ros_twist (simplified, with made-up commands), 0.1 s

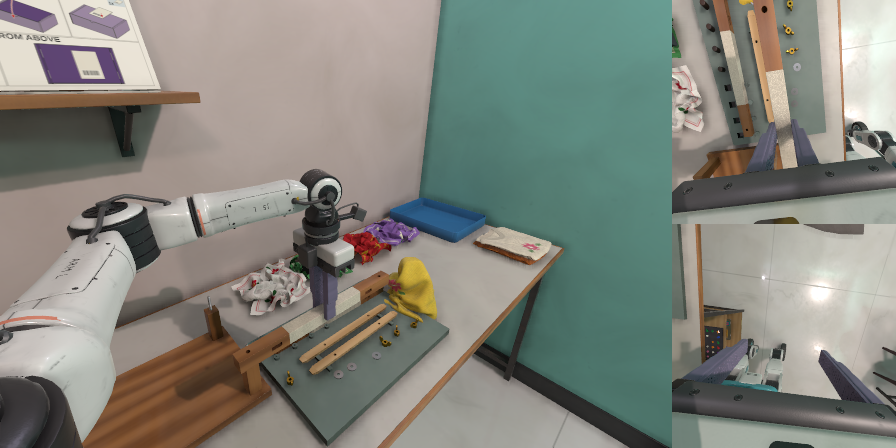R 416 -145 415, 0 0 -100, 0 -100 0, 128. L 455 475 190, 1 0 -100, 0 -100 0, 25. Base. Head 49 24. Camera 131 70 614, 60 69 -41, 75 -66 0

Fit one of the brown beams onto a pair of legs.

right_twist: {linear: {x: 0.000, y: 0.000, z: 0.000}, angular: {x: 0.00, y: 0.00, z: 0.00}}
right_gripper: {position: 0.128}
left_twist: {linear: {x: -0.229, y: 0.188, z: -0.004}, angular: {x: 0.00, y: 0.00, z: 0.00}}
left_gripper: {position: 0.000}
cmd_vel: {linear: {x: 0.000, y: 0.000}, angular: {z: 0.00}}
head: {pan: 0.00, tilt: 0.00}
